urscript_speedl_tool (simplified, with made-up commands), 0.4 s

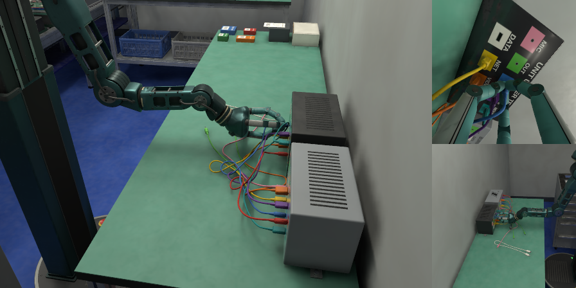R 181 541 906, 98 0 -18, 1 -100 0, 6, tips 0 -7 152, 9 5 151, -15 8 153. Base. Camera 1488, -1 56 83, 100 1 0

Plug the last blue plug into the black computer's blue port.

speedl(in_tool([0.004, -0.003, -0.013, 0.00, 0.00, 0.00]), a=5)
rq_move(245)
set_thumb([0.000, 0.000, 0.000])
set_index([0.000, 0.000, 0.000])
set_middle([0.000, 0.000, 0.000])
set_base([0.000, 0.000, 0.000])
